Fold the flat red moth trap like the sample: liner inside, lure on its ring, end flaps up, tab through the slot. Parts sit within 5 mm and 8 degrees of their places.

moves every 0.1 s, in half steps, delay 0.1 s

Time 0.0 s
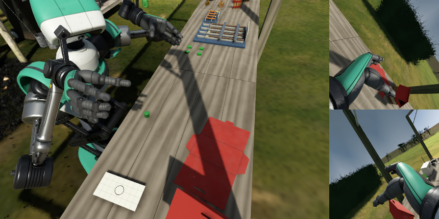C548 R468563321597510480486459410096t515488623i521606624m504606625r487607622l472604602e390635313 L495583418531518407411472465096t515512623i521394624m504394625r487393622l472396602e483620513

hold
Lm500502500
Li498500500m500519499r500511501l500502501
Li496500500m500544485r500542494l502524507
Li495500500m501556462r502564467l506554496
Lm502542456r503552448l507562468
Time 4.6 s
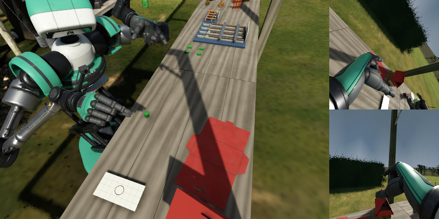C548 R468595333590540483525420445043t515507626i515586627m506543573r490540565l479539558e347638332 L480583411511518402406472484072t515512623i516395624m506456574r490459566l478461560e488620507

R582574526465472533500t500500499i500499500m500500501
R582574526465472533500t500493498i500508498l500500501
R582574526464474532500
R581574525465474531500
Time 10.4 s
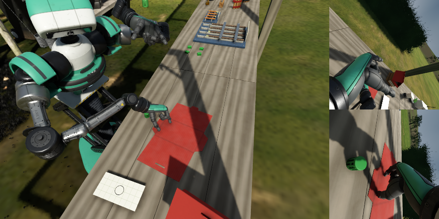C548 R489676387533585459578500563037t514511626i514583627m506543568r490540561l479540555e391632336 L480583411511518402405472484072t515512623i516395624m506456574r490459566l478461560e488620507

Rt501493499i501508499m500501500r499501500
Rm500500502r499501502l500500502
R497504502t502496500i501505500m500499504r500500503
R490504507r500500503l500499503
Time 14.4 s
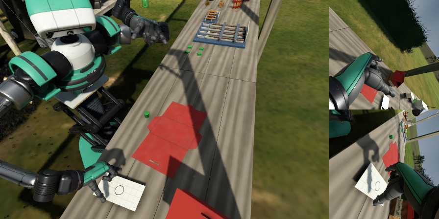C548 R442666313547587483535500594070t515489623i515604624m506544574r490541566l479539559e339618330 L480583411511518402405472484072t515512623i516395624m506456574r490459566l478461560e488620507

R515530494
R509522496e510500497
R506510498
hold
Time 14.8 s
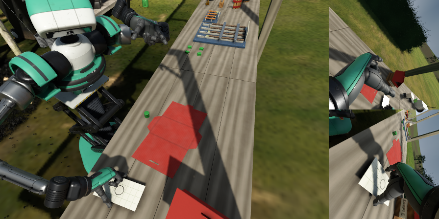C548 R446673312546587482535500594070t515489623i515604624m506544574r490541566l479539559e343620329 L480583411511518402405472484072t515512623i516395624m506456574r490459566l478461560e488620507

hold
Rt500505501i500497501
Rt500511501i500492501
Rt500513501i500488501
Rt500502501i500497501
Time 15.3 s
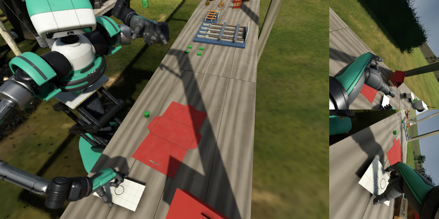C548 R446673312546587482535501594063t515494625i515600625m506544574r490541566l479539559e343620329 L480583411511518402405472484072t515512623i516395624m506456574r490459566l478461560e488620507

Rt500504501i500496501m500500498r500500498l500500498
Rm500500497r500500497
Rt500506501i500495501m500500497l500500497
Rm500500497r500500497
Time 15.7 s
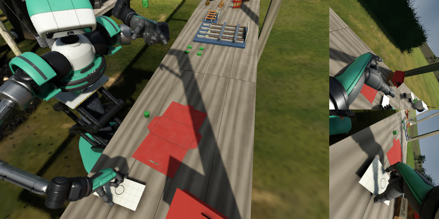C548 R446673312546587482535501594060t515496625i515598626m506544573r490541565l479540558e343620329 L480583411511518402405472484072t515512623i516395624m506456574r490459566l478461560e488620507

Rt500506500i500495501m500500497r500500497l500500498
Rm500500497l500500498
Rm500500497r500501497l500501498
hold
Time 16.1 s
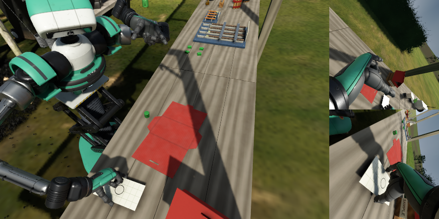C548 R446673312546587482535501594060t515497624i515598626m506544568r490540561l479540555e343620329 L480583411511518402405472484072t515512623i516395624m506456574r490459566l478461560e488620507

hold
R500494500
R502486503
R515468521500502500500
R533452541500504500500
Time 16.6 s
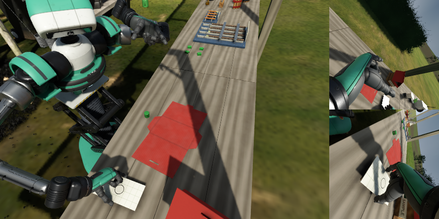C548 R446672312546587482535500594059t515497624i515598626m506544567r490541559l478541554e343620329 L480583411511518402405472484072t515512623i516395624m506456574r490459566l478461560e488620507

R546456558500504500500
R554468570500504500500
R560476575500504500500
R562482576500506500500
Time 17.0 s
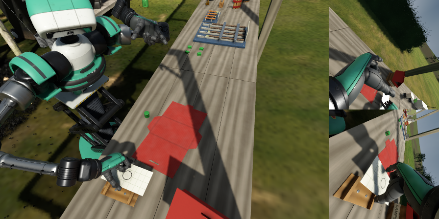C548 R456664323546587481538501593059t515497624i515598626m506544567r490541559l478541554e347619328 L480583411511518402405472484072t515512623i516395624m506456574r490459566l478461560e488620507

R561486579499506498500e546498495
R562488581500504497500e552496496
R562490581500504497500
R561494579500506500500
